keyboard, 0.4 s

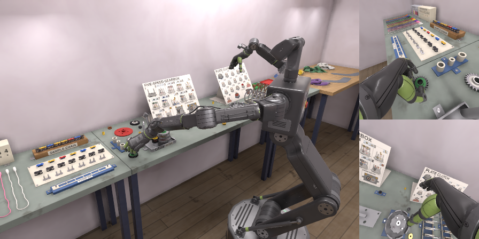R 406 445 1838, -16 98 -8, -47 0 88, 96, tips 15 -12 123, 21 106 124, 4 106 125, -13 107 122, -28 104 102. L -258 731 1191, -25 88 40, 85 0 53, 24, tips 17 -20 106, 17 -74 108, 6 -44 74, -10 -40 66, -22 -39 59. Base. Camera 769, 0 42 91, 100 1 0

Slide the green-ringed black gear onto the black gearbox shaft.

L> f24 w1
